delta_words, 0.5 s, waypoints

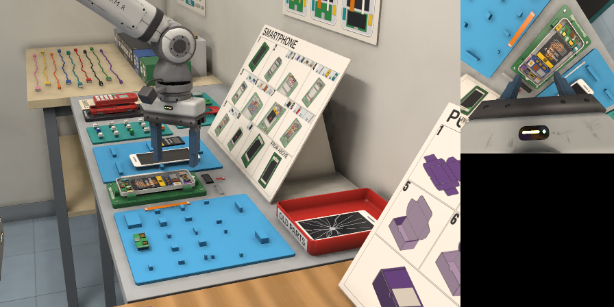R -109 427 1064, -2 100 -4, -92 0 38, 68. Base. Camera 492, 0 37 93, 100 0 0

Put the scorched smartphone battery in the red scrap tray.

R left 46 down 10 near 20 tipaway 2 ccw 36
